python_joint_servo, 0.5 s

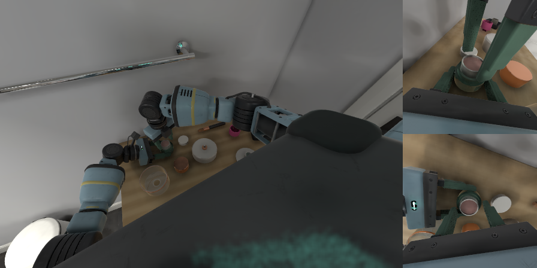R joints 83 17 -76 78 65 -91 35, 529 -81 61, 0 0 -100, 37 -93 0, 56. L joints 55 -3 -27 48 82 -71 90, 529 -75 14, -7 -92 -39, -100 8 0, 61. Torso joints 469. Base. Head -30 52. Camera 137 -37 581, 53 -31 -79, -50 -86 0
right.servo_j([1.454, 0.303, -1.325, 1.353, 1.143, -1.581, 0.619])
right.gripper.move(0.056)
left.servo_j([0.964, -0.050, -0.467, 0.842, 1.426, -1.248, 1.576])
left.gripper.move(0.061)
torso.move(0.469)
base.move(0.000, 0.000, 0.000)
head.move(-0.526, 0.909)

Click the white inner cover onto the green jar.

right.servo_j([1.465, 0.469, -1.339, 1.442, 1.190, -1.552, 0.345])
right.gripper.move(0.066)
left.servo_j([0.964, -0.050, -0.466, 0.841, 1.426, -1.248, 1.575])
left.gripper.move(0.051)
